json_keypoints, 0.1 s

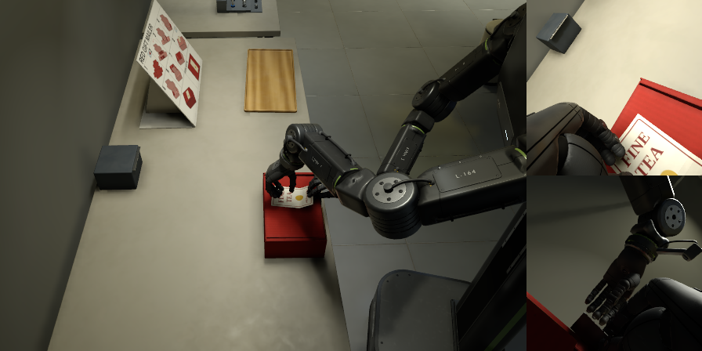R 507 39 94, 84 26 -47, 45 14 88, 0, tips 13 35 105, 17 44 105, 4 43 106, -11 41 101, -23 40 92. L 575 62 125, -31 3 -95, -95 8 31, 16, tips 13 -25 104, 17 -54 105, 3 -53 105, -11 -55 102, -23 -56 92. Base. Camera 463 847 991, 15 -68 -72, -97 -22 1
{"right": {"points": [406.2, 8.0, 150.6, 502.7, 37.9, 85.1, 511.7, 40.7, 102.7], "thumb": [12.7, 34.9, 104.6], "index": [16.6, 43.9, 105.3], "middle": [3.7, 42.6, 105.5], "ring": [-10.8, 40.8, 101.1], "little": [-23.4, 40.1, 91.8]}, "left": {"points": [612.1, 58.6, 238.8, 558.4, 63.3, 130.1, 592.3, 60.4, 119.2], "thumb": [12.9, -25.2, 104.3], "index": [17.4, -53.5, 105.4], "middle": [3.2, -53.5, 104.9], "ring": [-10.6, -54.6, 102.4], "little": [-23.1, -56.2, 92.1]}, "base": [0.0, 0.0, 0.000]}

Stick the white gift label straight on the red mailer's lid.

{"right": {"points": [406.0, 8.7, 150.6, 502.5, 38.5, 85.1, 511.5, 41.4, 102.8], "thumb": [13.4, 47.5, 100.1], "index": [16.6, 34.4, 101.5], "middle": [3.9, 39.5, 104.2], "ring": [-10.4, 39.0, 100.2]}, "left": {"points": [580.8, 87.3, 233.0, 529.2, 103.1, 124.4, 561.7, 93.2, 113.4], "thumb": [13.0, -25.0, 104.3], "index": [17.3, -53.3, 104.9], "middle": [3.2, -53.8, 104.7], "ring": [-10.6, -55.3, 102.4], "little": [-23.1, -56.0, 92.1]}, "base": [-0.1, 0.1, 0.000]}
